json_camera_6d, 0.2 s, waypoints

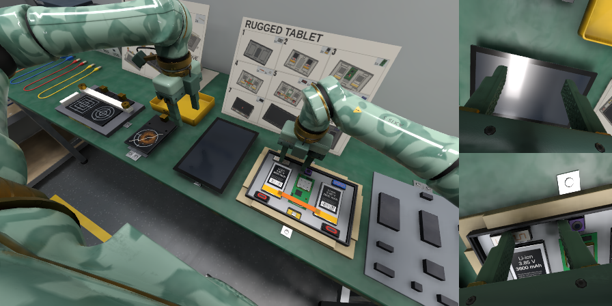R 179 25 524, 0 60 80, 88 38 -28, 52. L -113 -106 494, 0 61 80, 48 -70 53, 66. Base. Camera 1265, 0 -60 -80
{"right": {"position": [0.179, 0.025, 0.524], "rotation": [0.474, -0.706, 0.525, 0.880, 0.382, -0.281], "gripper": 0.052}, "left": {"position": [-0.113, -0.106, 0.494], "rotation": [-0.879, -0.379, 0.290, 0.477, -0.700, 0.531], "gripper": 0.066}, "base": [0.000, 0.000, 0.000]}

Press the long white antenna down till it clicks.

{"right": {"position": [0.179, 0.030, 0.530], "rotation": [0.475, -0.704, 0.528, 0.880, 0.374, -0.292], "gripper": 0.053}, "left": {"position": [-0.112, -0.106, 0.496], "rotation": [-0.879, -0.379, 0.290, 0.478, -0.699, 0.532], "gripper": 0.066}, "base": [0.000, 0.000, 0.000]}
